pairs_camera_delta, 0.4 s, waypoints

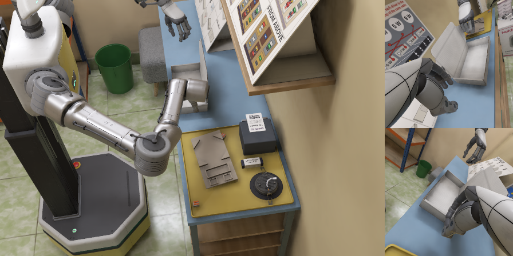R 12 -87 1752, 10 61 79, -11 -78 62, 0, tips 18 42 122, 20 58 124, 7 48 76, -11 43 69. L -66 -407 1948, 12 68 72, -73 -43 53, 40, tips 14 -23 134, 25 -79 136, 6 -79 136, -11 -79 132. Base. Camera 2170, -6 -64 -77

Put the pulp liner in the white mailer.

R: position x=+39 y=+106 z=-92 rotation rx=-1.4 ry=-0.8 rz=-4.8 grip=+1 thumb thumb_x=-1 thumb_y=-4 thumb_z=+0 index index_x=-2 index_y=+5 index_z=+1 middle middle_x=-1 middle_y=-1 middle_z=+4 ring ring_x=+0 ring_y=+0 ring_z=+2 | L: position x=+0 y=+0 z=+0 rotation rx=+0.1 ry=+0.0 rz=+0.0 grip=+1 thumb thumb_x=+0 thumb_y=+0 thumb_z=+0 middle middle_x=+1 middle_y=+0 middle_z=+0 ring ring_x=+0 ring_y=+0 ring_z=+0 | base forward=+0 left=+0 turn_left=+0.0
